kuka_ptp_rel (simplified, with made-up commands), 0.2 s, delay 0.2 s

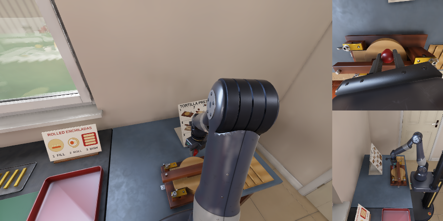R joints 20 25 107 -1 47 144, 397 -122 952, 0 -1 -100, 28 -96 1, 32. Torso joints 527. Base. Camera 24 132 1566, 76 -20 -61, -25 -97 0

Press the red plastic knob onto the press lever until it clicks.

PTP_REL {A1 -7.38, A2 -4.50, A3 3.98, A4 0.00, A5 0.18, A6 3.79}
GRIP(22.9)
